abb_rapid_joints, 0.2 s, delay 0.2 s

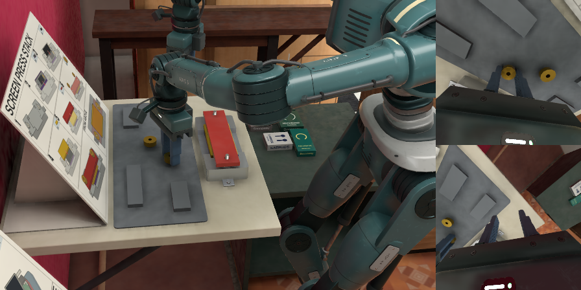R joints 77 51 -85 108 -100 87 -94, 437 -219 87, 1 0 -100, -49 -87 -1, 44. L joints 82 14 -103 79 85 -75 90, 485 28 21, 0 1 -100, 40 -92 -1, 29. Torso joints 432. Base. Camera 529 1063 759, -12 -82 -57, -99 12 3
T_ROB_R: MoveAbsJ [76.8,51.5,-85.0,108.2,-99.9,87.0,-94.0], vmax, fine, tool0;
T_ROB_R: g_MoveTo 43.7;
T_ROB_L: MoveAbsJ [82.3,13.6,-102.8,78.9,84.9,-74.8,90.5], vmax, fine, tool0;
T_ROB_L: g_MoveTo 28.8;
Set_torso [432.0];
Set_base [0.0,0.0,0.0];

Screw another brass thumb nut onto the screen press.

T_ROB_R: MoveAbsJ [77.0,47.5,-85.4,105.5,-100.2,87.0,-98.4], vmax, fine, tool0;
T_ROB_L: MoveAbsJ [83.9,14.4,-101.5,80.5,86.3,-76.8,93.0], vmax, fine, tool0;
T_ROB_L: g_MoveTo 18.6;
Set_base [-0.2,0.0,0.0];
